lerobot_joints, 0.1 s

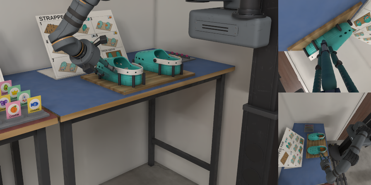R joints -55 12 90 57 -75 91 -63, 531 195 72, 20 -81 -55, 95 30 -9, 29. Torso joints 865. Base. Camera -588 1031 449, 71 -63 -32, -66 -75 0
{"j1.pos": -55.3, "j2.pos": 11.8, "j3.pos": 89.6, "j4.pos": 57.2, "j5.pos": -75.2, "j6.pos": 91.2, "j7.pos": -62.7, "grip.pos": 23, "t1.pos": 865.4, "forward.pos": 0.0, "left.pos": 0.0, "turn_left.pos": 0.0}

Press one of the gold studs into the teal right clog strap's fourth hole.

{"j1.pos": -55.5, "j2.pos": 11.3, "j3.pos": 88.5, "j4.pos": 57.2, "j5.pos": -75.0, "j6.pos": 92.5, "j7.pos": -63.7, "grip.pos": 22, "t1.pos": 865.4, "forward.pos": 0.0, "left.pos": -0.1, "turn_left.pos": 0.0}
